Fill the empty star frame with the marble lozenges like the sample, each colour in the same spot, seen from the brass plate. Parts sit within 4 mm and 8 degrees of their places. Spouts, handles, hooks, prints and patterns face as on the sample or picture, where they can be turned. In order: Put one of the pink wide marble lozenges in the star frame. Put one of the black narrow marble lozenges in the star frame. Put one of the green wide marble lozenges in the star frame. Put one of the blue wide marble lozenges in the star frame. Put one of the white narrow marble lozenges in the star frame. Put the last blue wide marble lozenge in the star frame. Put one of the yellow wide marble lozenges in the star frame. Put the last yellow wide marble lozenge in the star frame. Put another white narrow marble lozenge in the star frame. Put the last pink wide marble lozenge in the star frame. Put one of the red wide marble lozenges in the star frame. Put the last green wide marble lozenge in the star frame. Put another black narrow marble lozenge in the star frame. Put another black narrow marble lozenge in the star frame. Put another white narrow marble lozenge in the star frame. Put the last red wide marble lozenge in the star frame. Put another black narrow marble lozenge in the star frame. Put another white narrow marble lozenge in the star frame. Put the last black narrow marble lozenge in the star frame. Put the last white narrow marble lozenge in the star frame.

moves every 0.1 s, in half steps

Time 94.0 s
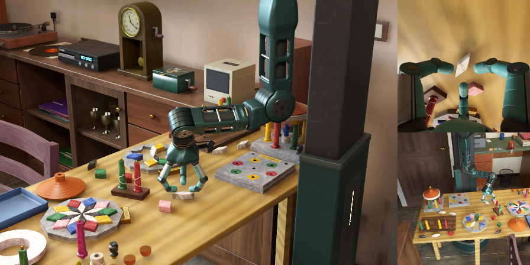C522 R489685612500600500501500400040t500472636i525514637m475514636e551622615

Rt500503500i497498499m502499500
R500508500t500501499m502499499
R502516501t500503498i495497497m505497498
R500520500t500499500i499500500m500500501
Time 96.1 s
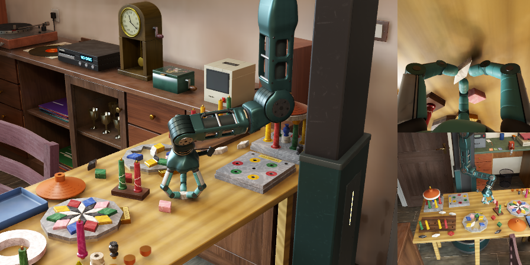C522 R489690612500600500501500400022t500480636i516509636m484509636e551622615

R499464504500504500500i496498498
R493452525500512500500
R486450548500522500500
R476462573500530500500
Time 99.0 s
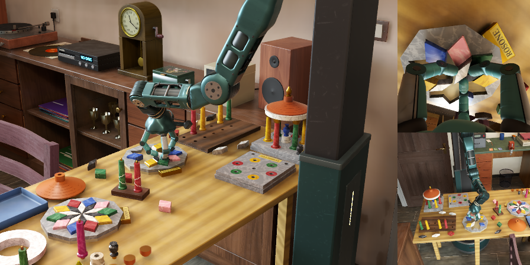C522 R469687672500600500432500427021t500480637i516509636m484509637e515614629

Ri498496498m502496498
Ri498496498m502496498
Ri498496498m502496498
Rt500503498i498497498m502497498
Rt500501499i499499499m501499499
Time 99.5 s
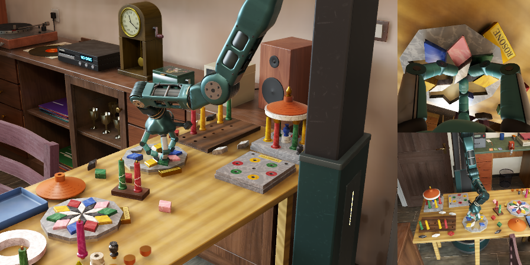C522 R469687672500600500432500427021t500480637i516509636m484509636e515614629

Rt500499500i501500500m499500500
Rt500499500i501501500m499501500
Rt500498500i502501500m498501500
Rt500497500i503502500m497502500
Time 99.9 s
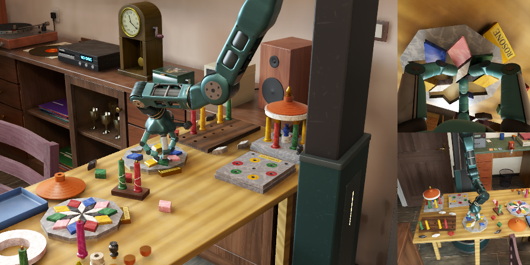C522 R469687672500600500432500427024t500478637i517510636m483510636e515614629

Rt500497500m497502500
hold
hold
hold
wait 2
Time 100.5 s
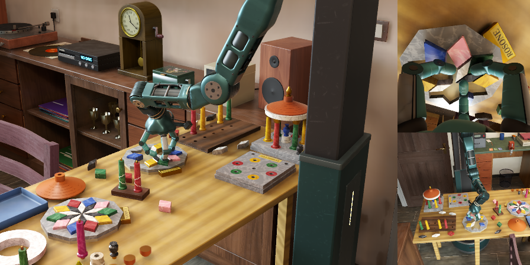C522 R469687672500600500432500427030t500476637i520511636m481511636e515614629

R504484495500498500500t500496500i505503500m495503500
R511470486500494500500t500492500i508505500m492505500
R530470463500486500500
R547478440500478500500
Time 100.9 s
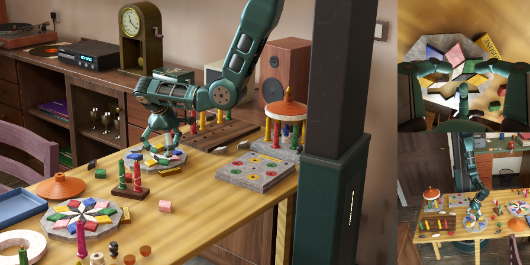C522 R474682667500600500437500422045t500468637i527515636m474515636e520617626

R559488419500472500500
R562494408500470500500
R556498403498468499500
R545500400498468499500
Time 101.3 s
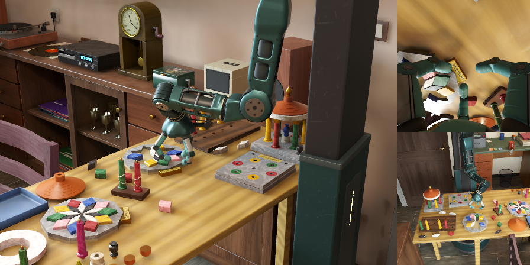C522 R486680647500600501456501410047t500468637i528516636m473516636e540621615

R530502393497470500500
R515502391497470500500
R496500388498468499500
R480500388500468500500
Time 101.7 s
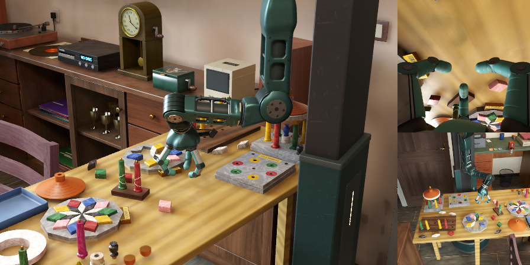C522 R488680624500600501478501402047t500468637i528516636m473516636e550622613

R465502391497470500500
R455506396497470500500
R454510408497472500500
R458514422497476500500
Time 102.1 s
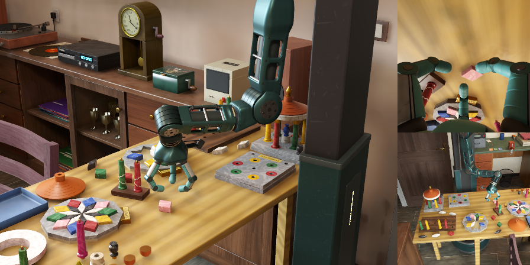C522 R480682603500600501499501400047t500468637i528516636m473516636e542622611

R470518445497482500500
R483520468498488499500
R492514488
R495506496499498502500
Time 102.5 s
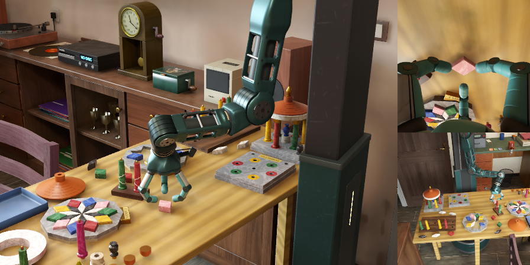C522 R476685597500600500507500400047t500468637i528516636m473516636e536621608

hold
hold
R500506500
R500514500500498500500
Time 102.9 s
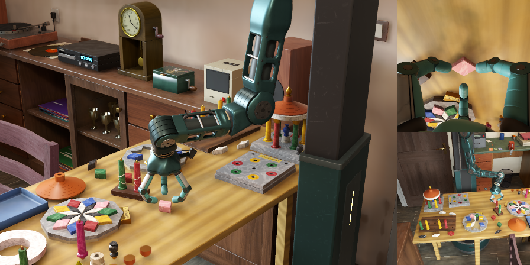C522 R476686597500600500507500400047t500468637i528516636m473516636e536621608

R500520500
R500522500
R500518500
R500512500
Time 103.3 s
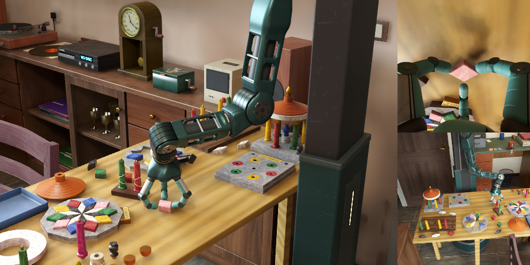C522 R476690597500600500508500400047t500468637i528516636m473516636e536621608

hold
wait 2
Rt500505500i496498500m504498500
hold
Ri496498500m504498500
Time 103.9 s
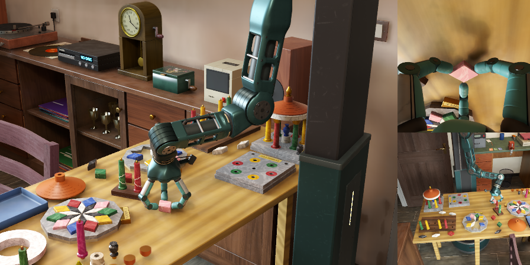C522 R476691597500600500508500400041t500471637i525515636m475515636e536621608

Rt500505500i496498500m504498500
Ri496498500m504498500
Rt500504500i496498500m504498500
Rt500500499i498499499m502499499
Rt500502498i495497497m504497497
Rt500504496i493496495m507496495
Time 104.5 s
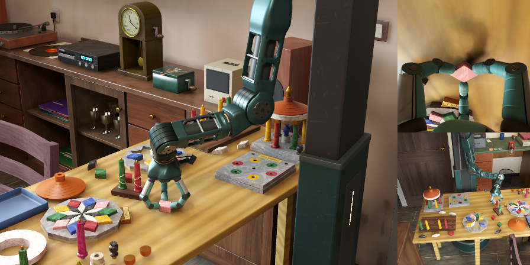C522 R476691597500600500508500400035t500474637i523513637m478513636e536621608

R500502500t500504497
R500492500
R500474500
R503458515500496500500
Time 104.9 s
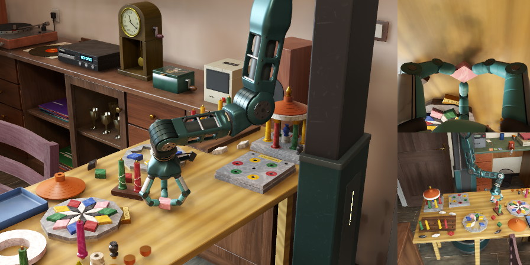C522 R476687597499600500508500400035t500474636i523513636m478513636e536621608

R507450539500492500500
R514454565500488500500
R517468589500484500500
R517484602501484498500
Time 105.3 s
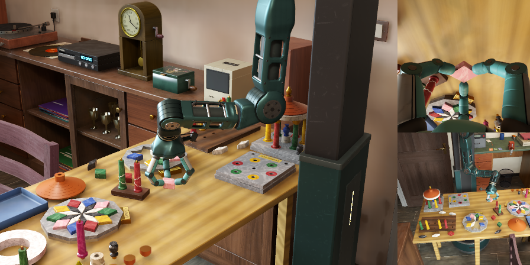C522 R479679612500600499518499402035t500474636i523513636m478513636e545622613

R514494607501484498500
R508498607502484501500
R502500608502484501500
R491500606502484501500
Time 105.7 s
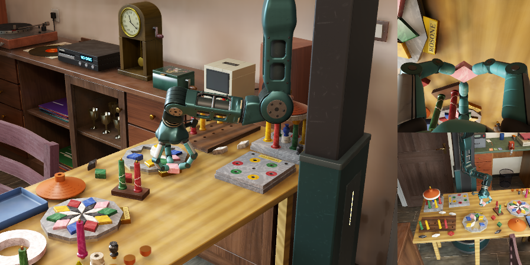C522 R480678635500600499529499404035t500474636i523513636m478513636e551622613

R481500606502484501500
R468502606502484501500
R456502601502486501500
R447500596503484500500
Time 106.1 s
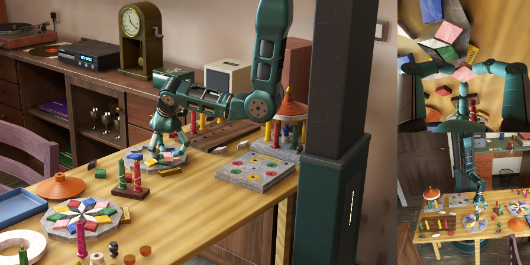C522 R473679657500600499540499408035t500474636i523513636m478513636e543622615

R441498591503484500500
R433500588502484501500
R430500582502484501500
R431502575502486501500
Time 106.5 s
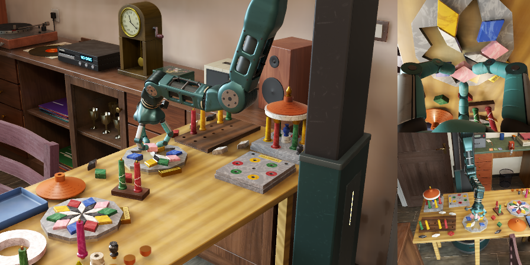C522 R459679675501600500551500414035t500474636i523513636m478513636e526619625

R437506565502488501500
R450512549502490501500
R466514532499492502500
R482514519499494502500
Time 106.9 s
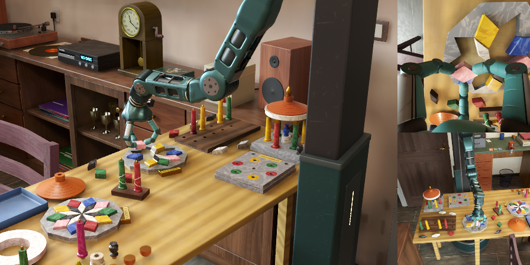C522 R450682685500600499557499417035t500474636i523513636m478513636e514613634

R494510508502498501500
hold
hold
R500500497
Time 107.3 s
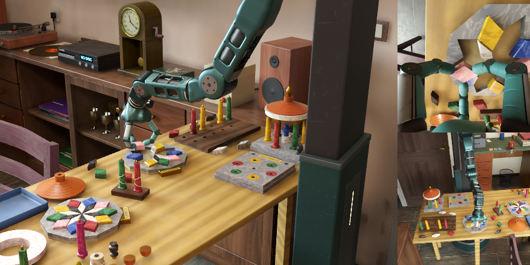C522 R449683685500600500557500418035t500474636i523513636m478513636e513612635

hold
Rt500504498i493495495m506496497
R500502500
R500506500500498500500
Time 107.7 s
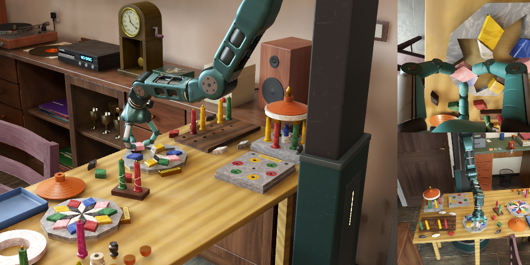C522 R449683685500600500557500418035t500474636i522513636m477513636e513612635

R500510500
R500514500
R500516500
R499514502i495496497m507495496
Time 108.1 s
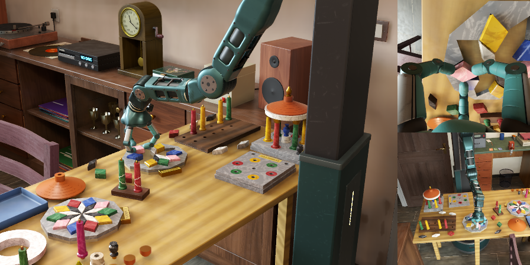C522 R449686685500600500557500418035t500474636i521512635m477513637e513612635

R499508502
hold
Rt500502499i497497499m505496497
Ri497498499m505496497
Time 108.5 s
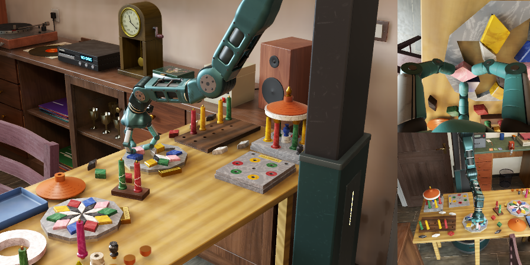C522 R449687685500600500557500418035t500474636i521512635m477513637e512611636

Rm505496497
Rt500501499i499499499m503498498
Rt500501500i500500499m501500500
Rt500499500i501501500m499501500
Rt500498500i502501500m498501500
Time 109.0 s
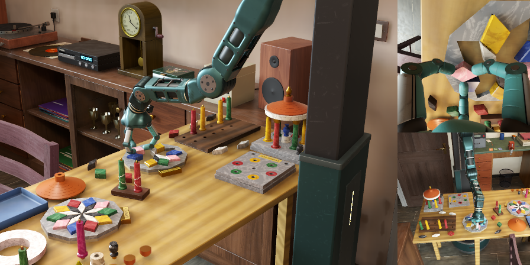C522 R449687685500600500557500418035t500474636i522513635m477513637e512612636

Rt500497500i502501500m497502500
R500502500t500496500i504502501m497502500
hold
hold
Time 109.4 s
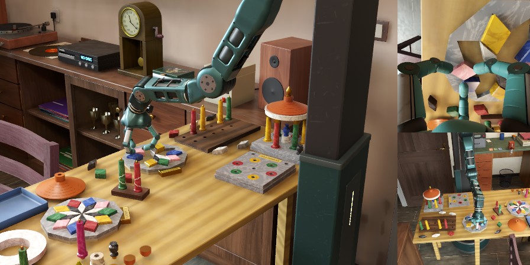C522 R449687685500600500557500418042t500470636i525514636m475515636e512611636

R500500500
hold
hold
Rm499501500
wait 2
R499484494t500499500i502501500m498501500
R498470483500498500500
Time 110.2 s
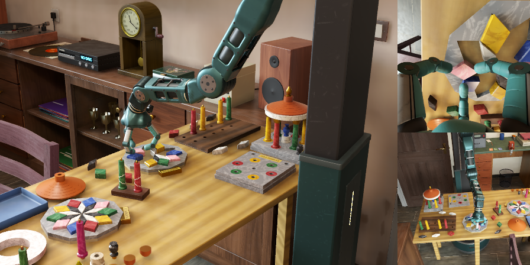C522 R449686685500600500557500418045t500469636i526515636m473516636e513612635

R496470458500496500500
R493478430500496500500
R489486409500494500500
R487494396500494500500
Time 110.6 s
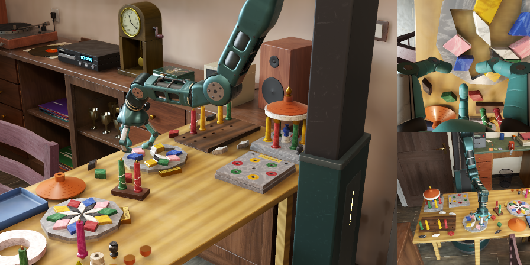C522 R447681672499600500560501420047t500468636i528516636m472516636e517615628

R486500393498494499500
R487504396498494499500m501500500
R489512409498494499500
R491518426
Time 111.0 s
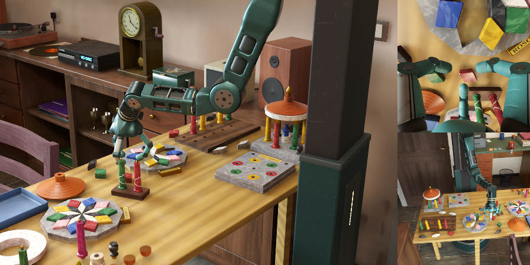C522 R445682650500600500564500423047t500468636i528516636m472516636e520617620

R494520451500496500500
R497520475
R499512492
hold
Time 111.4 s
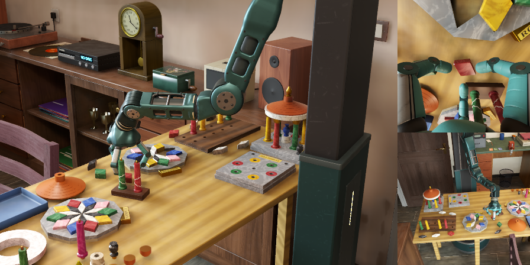C522 R444685643500600501565500424047t500468636i528516636m472516636e520617618

hold
hold
R499508502
R496516502499498502500
R497520500
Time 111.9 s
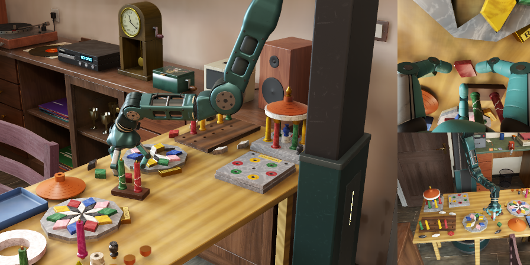C522 R444687643500600500565500424047t500468636i528516636m472516636e519617618

R500522500
R500518500
R500512500
hold
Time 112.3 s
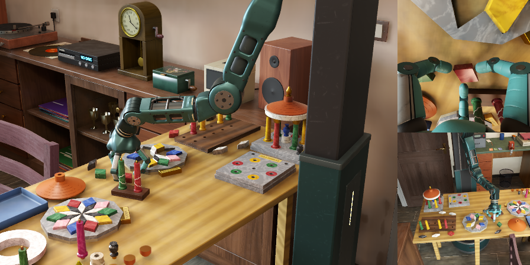C522 R444691643500600500566500425047t500468636i528516636m472516636e518617618

hold
hold
Rt500504500i496498500m504498500
hold
Ri496498500m504498500
